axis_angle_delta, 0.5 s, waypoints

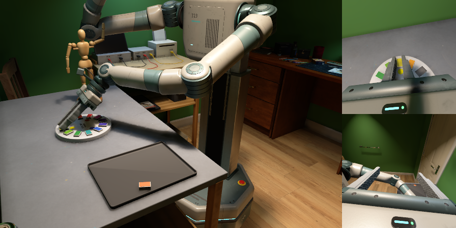R 410 -118 530, 28 93 -22, 95 -31 -10, 128. L 768 -188 38, 71 -26 -66, -34 -94 0, 19. Base. Camera 1177 674 495, -70 -58 -42, -64 77 1

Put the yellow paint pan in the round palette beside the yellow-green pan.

right position: 0.0 0.0 0.0; rotation: -0.02 0.34 -0.94 0.3
left position: 0.0 0.1 -0.1; rotation: 0.72 -0.63 -0.29 0.5; gripper: 3.4
base: -0.1 0.0 0.0
